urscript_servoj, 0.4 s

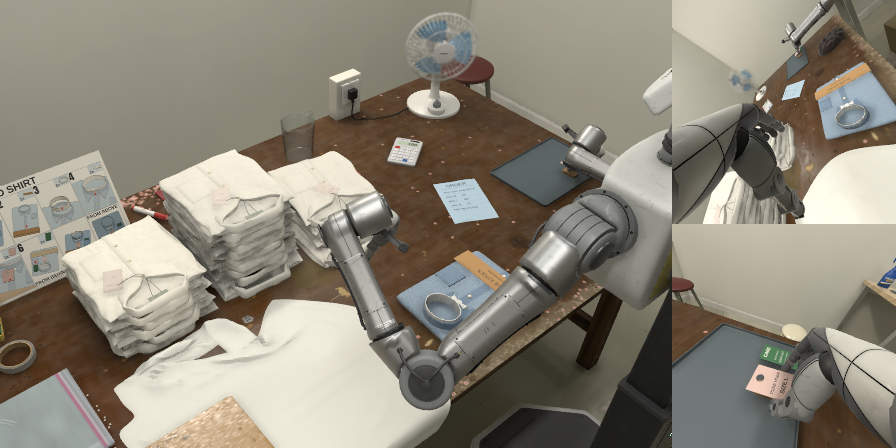R joints 10 32 -2 79 -7 -74 105, 578 -624 57, 34 -2 -94, -5 -100 0, 28, tips 13 18 134, 16 78 135, 7 47 78, -11 44 70. L joints 4 53 25 114 -93 95 126, 447 398 342, 23 7 -97, -39 92 -3, 104, tips 9 10 133, 25 -112 135, 6 -113 135, -11 -113 131. Torso joints 823. Base. Camera -369 1155 1373, 60 -47 -65, -61 -79 0
servoj([0.1694, 0.5606, -0.0427, 1.3796, -0.1265, -1.2973, 1.8339]) # right
rq_move(185) # right
set_thumb([0.013, 0.018, 0.134]) # right
set_index([0.016, 0.078, 0.135]) # right
set_middle([0.007, 0.047, 0.078]) # right
set_ring([-0.011, 0.044, 0.070]) # right
servoj([0.0659, 0.9167, 0.4449, 1.9824, -1.6311, 1.6499, 2.1915]) # left
rq_move(0) # left
set_thumb([0.009, 0.010, 0.133]) # left
set_index([0.025, -0.112, 0.135]) # left
set_middle([0.006, -0.113, 0.135]) # left
set_ring([-0.011, -0.113, 0.131]) # left
set_torso([0.823])
set_base([0.000, 0.000, 0.0000])

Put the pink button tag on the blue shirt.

servoj([0.1686, 0.5631, -0.0380, 1.3926, -0.1215, -1.3094, 1.8259]) # right
rq_move(191) # right
set_thumb([0.013, 0.019, 0.133]) # right
set_index([0.016, 0.076, 0.135]) # right
set_middle([0.006, 0.047, 0.078]) # right
set_ring([-0.011, 0.044, 0.069]) # right
set_ring([-0.011, -0.112, 0.131]) # left
